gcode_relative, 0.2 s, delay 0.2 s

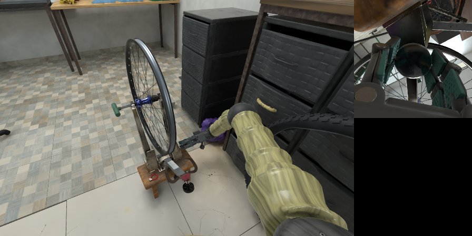R 754 -382 216, -6 100 -1, -70 -3 72, 52. Base. Head -25 40. Camera 128 -37 1033, 69 -33 -64, -43 -90 0

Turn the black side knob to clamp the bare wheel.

G91 G1 X0.1 Y-0.4 Z0.2 A-0.1 B0.3 C0.2 S72.0
